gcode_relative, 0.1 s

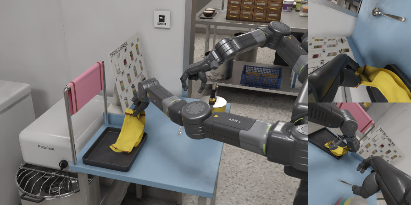R 502 -141 1072, 10 -8 -99, 99 14 9, 45, tips 15 17 124, 24 77 125, 6 77 125, -10 40 66, -21 39 59. L 728 -44 937, 52 18 -84, -23 97 7, 0, tips 16 -42 124, 25 -51 126, 3 -47 125, -10 -43 56, -22 -42 51. Base. Camera 15 1025 1642, 45 -77 -45, -87 -50 0

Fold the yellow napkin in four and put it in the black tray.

T1 G91 G1 X0.0 Y0.0 Z0.0 A0.0 B0.0 C0.0 S44.9
T2 G91 G1 X-1.4 Y5.4 Z1.3 A-1.1 B-0.3 C0.0 S0.0
